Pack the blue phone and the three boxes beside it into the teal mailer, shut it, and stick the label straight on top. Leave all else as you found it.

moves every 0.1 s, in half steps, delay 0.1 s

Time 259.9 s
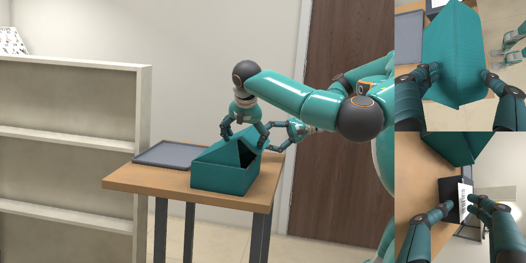C513 R564593622407536493464407510025t500479645i512521647m488520646e648549691 L535576551506583555589521459076t500546646i512454647m488453647e585542466

L498510501507502523500t500502500i500505500
L496508501507502521500t500501500i500500499
L496506501504500520500t500495500i500503500m500504500
L496504501502500512500t500493500i500503500m500505500
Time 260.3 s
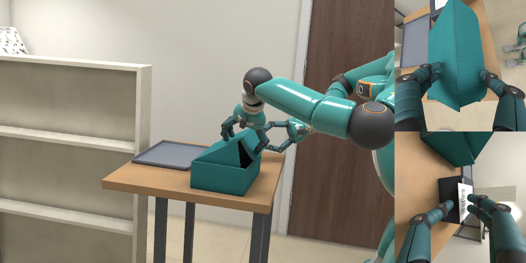C513 R564593622407536493464407510025t500479645i512521647m488520646e648549691 L535577551493580559584537460073t500546645i512458646m488453647e589543462

Lt500493500
Lt500493500i500504500m500504500
Lt500494500i500505500m500505500
L500500500501500502500t500494499
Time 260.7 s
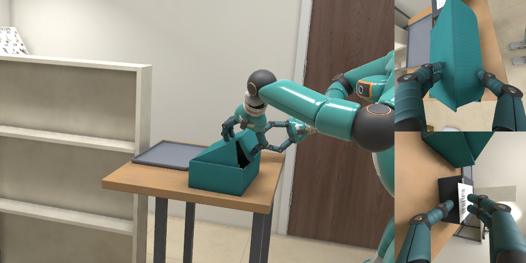C513 R564593622407536493464407510025t500479645i512521647m488520646e648549691 L534578551491580559583540460063t500540646i512462647m488457647e590543461

L498502501502500508500t500494499i500504499m500506499
L496504501504500513500t500494499i500504499m500506499
L494504502503502516500t500494500m500506500
L494504502503502516500i500503500m500505500
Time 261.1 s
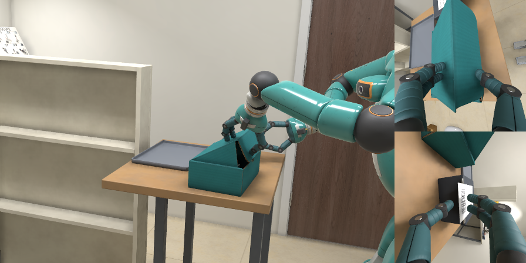C513 R564593622407536493464407510025t500479645i512521647m488520646e648549691 L534578551486578561580546460056t500536645i512466646m488461646e592544460

L495502504503500516500t500494499i500503500m500505500
L497502503502500514500t500494499i500504500m500505500
L495502504502502514500i500504500
L494502502502502514500i500505500m500504500
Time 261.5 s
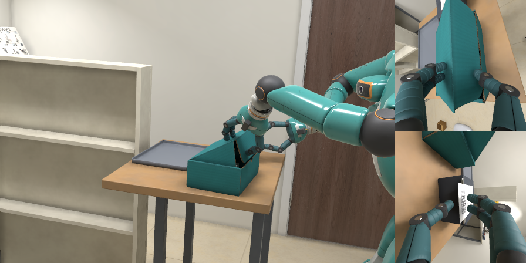C513 R564593622407536493464407510025t500479645i512521647m488520646e648549691 L533578552478575562574555460051t500534645i512468646m488464647e594545458

L496502501501502510500t500494500
Lm500503499
Lt500494499i500505499m500503499
Li500506499m500504499
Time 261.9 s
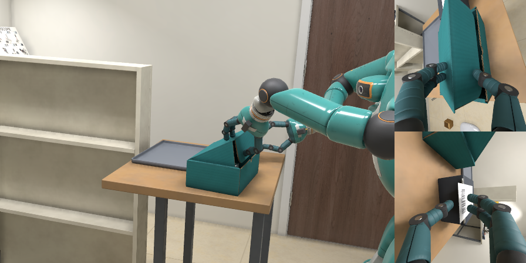C513 R564593622407536493464407510025t500479645i512521647m488520646e648549691 L532579552474573563570559460047t500532645i512469646m488466646e595546458

hold
L500506500501500504500
L502510499502500508500
L504514499505500509500
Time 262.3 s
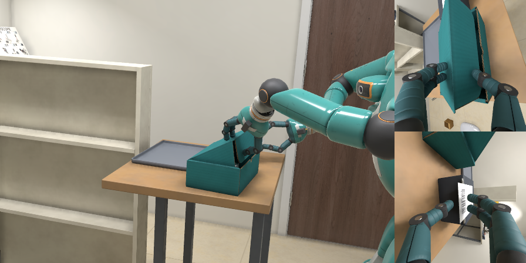C513 R564593622407536493464407510025t500479645i512521647m488520646e648549691 L532579552473572564569561460045t500531645i512470646m488467646e596547457

L502514499505500509500
L502512499503500510500
L502512499502500508500
hold
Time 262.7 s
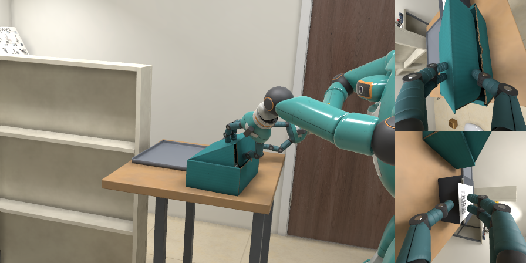C513 R564593622407536493464407510025t500479645i512521647m488520646e648549691 L533581552468568566564566462045t500531645i512470646m488467646e599549456

hold
hold
L501506497494504489500t500498500i500502500m500501500
R498500501 L504510494491508478500t500499500i500499500m500499500
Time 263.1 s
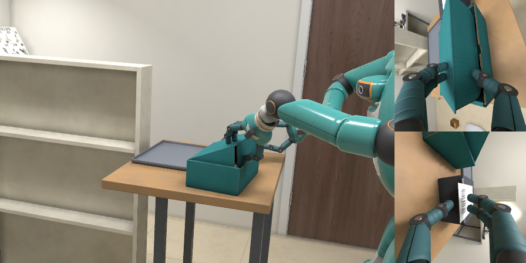C513 R564593622407536493464407510025t500479645i512521647m488520646e648549691 L533582552469568566564566462044t500530645i512471646m488467646e598548456

L506512494491508471500t500501500i500499500m500499500
R497500499 L507516496490504470500t500499500i500501500m500501500
R497498499 L508522498489502468500i500501500
R497498499 L508524498490500470500
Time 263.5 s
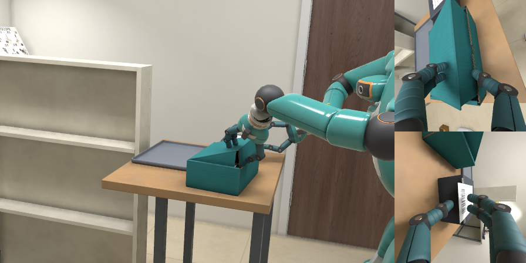C513 R563593622407536493464407510025t500479645i512521647m488520646e647549691 L535585550486577562575549455046t500531645i512470646m488464646e593546460

L508528498492500475500m500503500
R497500499 L506530498494502481500m500504500
L502520499496502489500t500501500
Lm500505500
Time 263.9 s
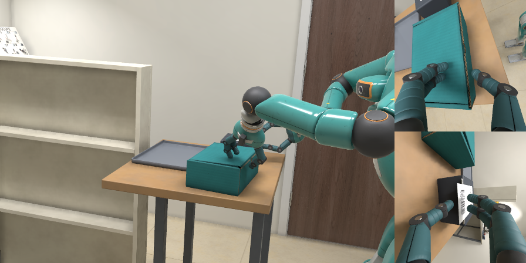C513 R563592622407536493464407510025t500479645i512521647m488520646e647549691 L536590550500582558581534452046t500530645i512470646m488464646e590547463

L502504499m500505500
Lm500506500
Rt500504500i500496500m500496500 L500500500t500497500i500504500
Rt500505500i500495500m500495500 L500486500t500489500i500511500m500512500
Rt500505500i500495500 L496468501499498496500t500489500i500511500
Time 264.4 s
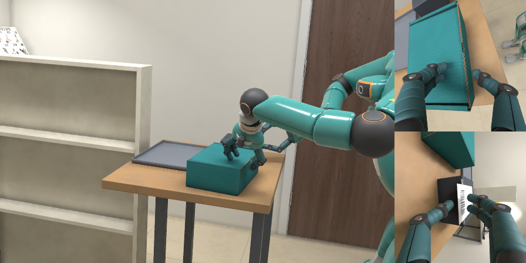C513 R563592622407536493464407510023t500480645i512520647m488520646e647549691 L536590550500582558581534452046t500530645i512471646m488464646e590547464

Rt500505500i500495500m500495500 L476458504499492490500t500489500i500511500m500512500
Rt500505500i500495500m500495500 L457464503499484484500t500496500i500504500m500511500
Rt500505500i500495500m500495500 L447472505498482480500t500496500i500504500m500510500
Rt500505500i500495500m500495500 L442476504497480478500t500497499i500503499m500501499
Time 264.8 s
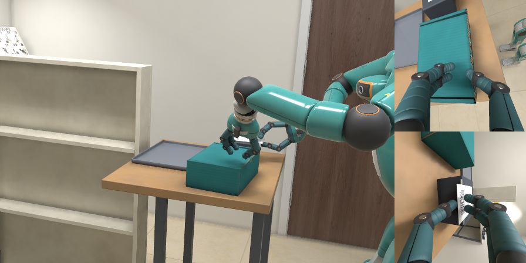C513 R563592622407536493464407510009t500487645i512513647m488513647e647549691 L530582550503582557587525459019t500518645i512483646m488481646e583543469

Rt500505500i500494500m500495500 L441478507496480476500t500498500i500502500m500502500
Rt500505500i500494500m500495500 L441480507496480476500t500497499i500502499m500503499
Rt500504500i500494500m500499500 L441480507499480477500t500492497i500506498m500508498
R500500500t500505498i500497498m500495498 L444482503498482480500t500501500i500499500m500499500
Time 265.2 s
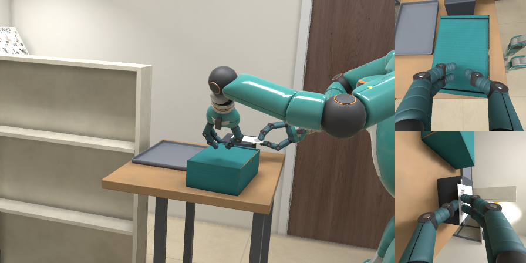C513 R563592622407536493464407510000t500491646i512508647m488509647e647549691 L520578551509582556595510470014t500515645i512485646m488484646e576541477

R502492499t500510494i500493496m500491496 L465490501498488486500t500497500i500503500m500502500
R502480499t500515491i500490494m500487494 Lt500504503i500498502m500498502
R502466499t500513492 Lt500499500i500501500m500501500
R504456501t500514493i500488494m500487494e494468508 Lt500503501i500498501m500499501
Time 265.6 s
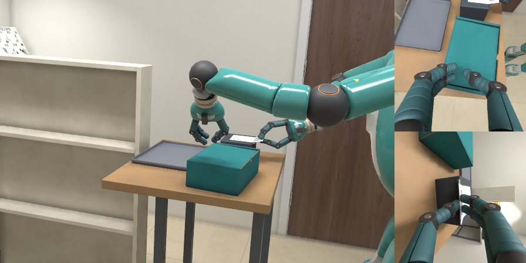C513 R563590622407535493464407510000t500494645i512507646m488508646e647548691 L512576552513582556598499479009t500513644i512487646m488486646e571537486

R499450503t500513494e490460509
R492446502
R484444503 L500504500
R477436506
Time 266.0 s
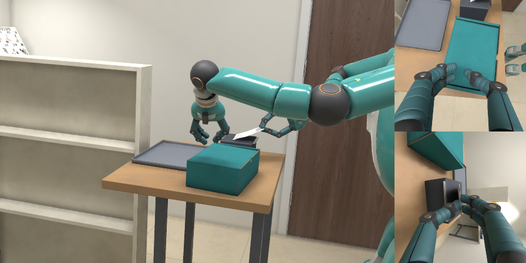C513 R562579622407536493464407510000t500495644i512506646m488507646e645538693 L512576552513582556598500479013t500515645i512486647m488485647e572537485

R475434506e483448506
R477438506e485448505
R485462505
hold
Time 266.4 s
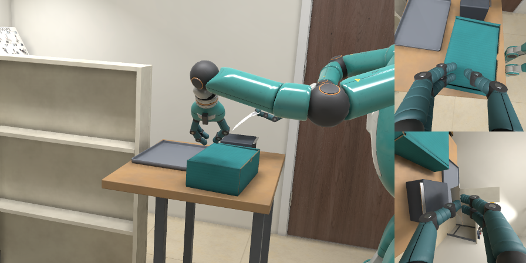C513 R557567624407536493464407510000t500495644i512506646m488507646e642530694 L512576552512582556598500479013t500515645i512486647m488485647e572537485

hold
R500500500
hold
hold
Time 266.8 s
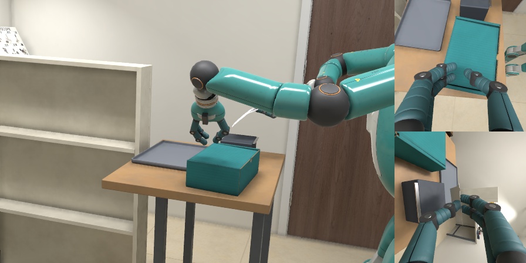C513 R557565624407536493464407510000t500495644i512506646m488507646e642529694 L512576552512582556598500479013t500515645i512486647m488485647e572537485

hold
L500498500
hold
hold
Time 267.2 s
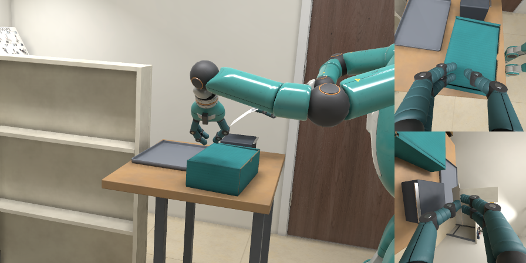C513 R557565624407536493464407510000t500495644i512506646m488507646e642529694 L512575552512582556598500479013t500515645i512486647m488485647e572537485

hold
R484502459498502501500
R466504416498504501500e423532432
R460504395498506501500e412534411
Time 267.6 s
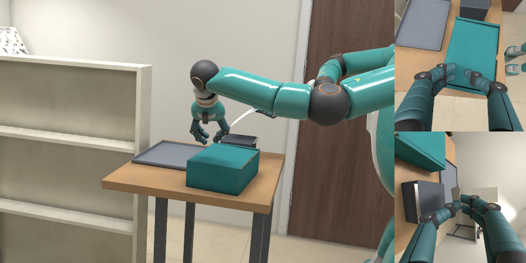C513 R556565621407535493464407510000t500495644i512506646m488507646e639531692 L512575552512582556598500479013t500515645i512486647m488485647e572537485

R460504397498506501500e421530406
R463504399498506501500e431526403
R463506400498506501500e438522400
R463504399496506501500e448518397
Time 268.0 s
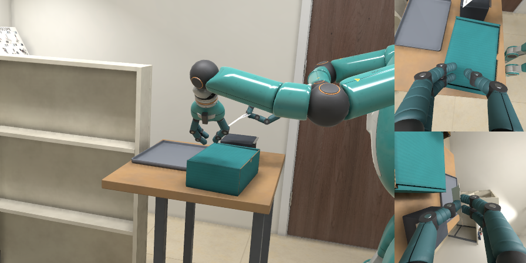C513 R547566599406535497465407513000t500495644i512506646m488507646e622537672 L512575552512582556598500479013t500515645i512486647m488485647e571537485

R461504399496506501500e457514394
R461504399e465512392
R465508406498504501500e475510397 L503502503
R476530432e489518421 L507508516
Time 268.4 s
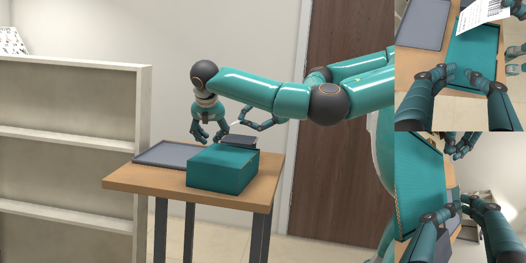C513 R537567575406534500466407517000t500495644i512506646m488507646e611541644 L512575552512582556598500479013t500515645i512486647m488485647e572537485

R488550462497502499500e502526453 L511512532
R499552485496500493500e506524481 L514516542
R509540495494500489500e505516496 L514516542
R511532496494500483500 L516514541
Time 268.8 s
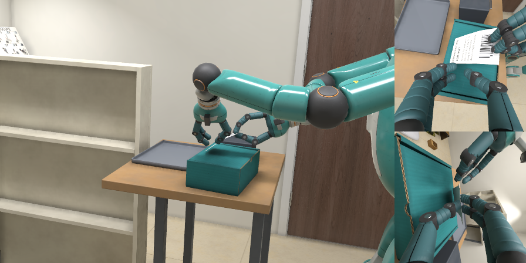C513 R535576567407537501464409519000t500495644i512506646m488507646e611545637 L515578559512582556598500478013t500515645i512486647m488485647e571540488

R513532496493500477500 L515518539
R510528497491500478500 L513516540
R508528498491500480500 L513518540
R504520499495500485500 L511520532
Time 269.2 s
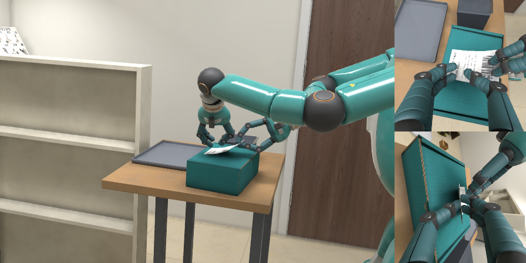C513 R537583566414551499451417525000t500495644i512506646m488507646e612548637 L518582567512582556598500479013t500515645i512486647m488485647e571542491

L509524520
L505522509
L503516503
L500512500
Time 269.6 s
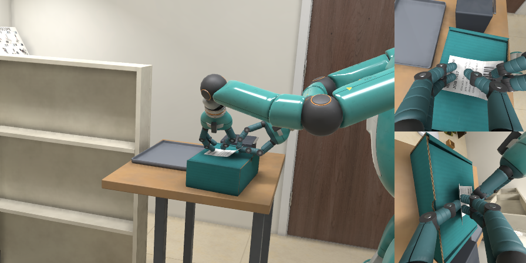C513 R538585566416555498447419526000t500495644i512506646m488507646e612548637 L519586571512582556598500479013t500515645i512486647m488485647e571544493

L500512500
hold
L501512497
hold
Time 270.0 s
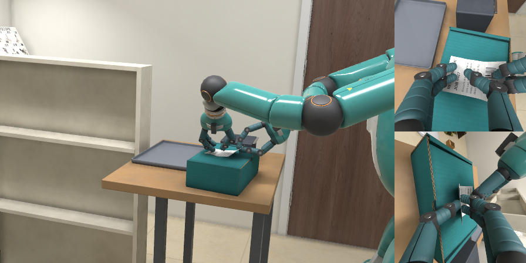C513 R538585566416555498447419526000t500495644i512506646m488507646e612548637 L519586571512582557598501479012t500515645i512486647m488487645e571545493

Lm500498502
Rt500509495i500491496m500490495
Rt500503499i500497499m500496499 Lm500497502
R498498501t500499500i500501500m500501500
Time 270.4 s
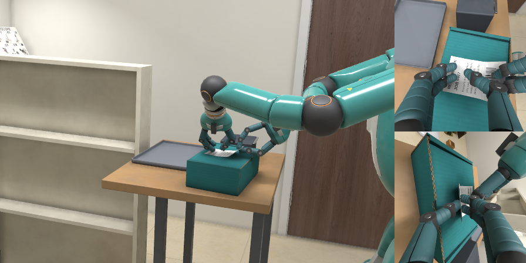C513 R538585566416555498447419526000t500494644i512506646m488507646e612548637 L519586571511582557598501479012t500515645i512486647m488487645e571545493

Rt500498500i500502500m500502500 Lm500496503
R498498501t500497500i500503500m500504500
Rt500496500i500504500m500505500
Rt500491500i500507500m500506500
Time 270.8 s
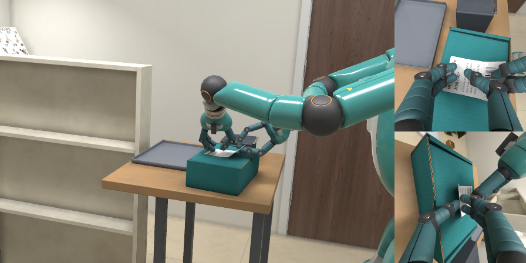C513 R538585566416555498447419526001t500492645i512509646m488510646e612548637 L519586571511582557598501479012t500515645i512486647m488487646e571545493

Rt500490500m500505500 Lm500495503
Rt500491501
Rt500493501
Ri500501500 L502512499m500494503
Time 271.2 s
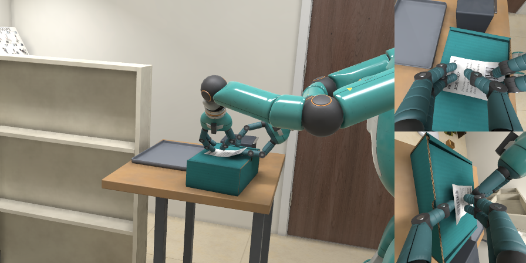C513 R538585566416555498447419526016t500481645i512515646m488515646e612548637 L519586571511582557598501479012t500515645i512486647m488487646e571545493

R497498499
Rt500500501
R496496501 Lm500493503
R496496501t500502500
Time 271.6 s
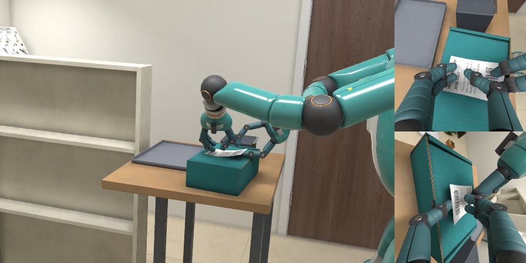C513 R538585566416555498447419526019t500479646i512515646m488516646e612547637 L519586571511582556598501479012t500515645i512486647m488487646e571544493

R496496501t500502500i500502501
R496498501t500503500 Lm500492503
R496498501
Ri500504501
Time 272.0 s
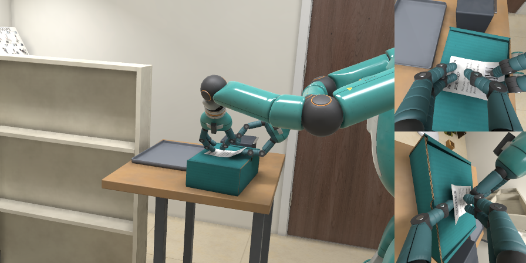C513 R538584566416555498447419526016t500481646i512514646m488516646e612547638 L519586571512582556598501479012t500515645i512486647m488487646e571544493

R498498501t500502499
R500500500i500505502 Lm500491502
R504500499i500505502 Lt500501500
R504500499i500506502
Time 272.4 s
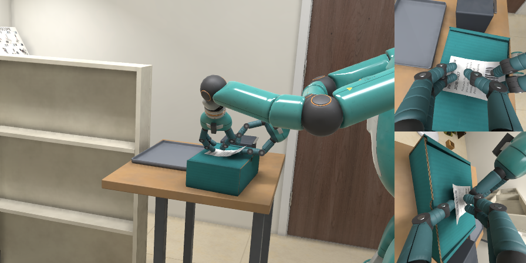C513 R538584566416554498447419526014t500483645i512514646m488516646e612547638 L519586571512582556598501478012t500515645i512486647m488487646e571544493

R505500496 Lm500491503
R507500496
R509500495i500505501 Lm500490504
R509500495
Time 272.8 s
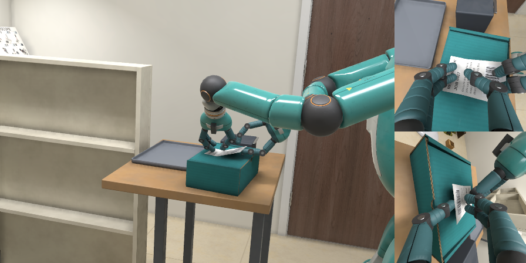C513 R538584566416554498447419526016t500483646i512516647m488516646e612548637 L519586571512582556598500478012t500516645i512486647m488486646e571544493

R511500494
R513498494e498494501
R512498492i500501500 Lm500489504
R510498492i500498499
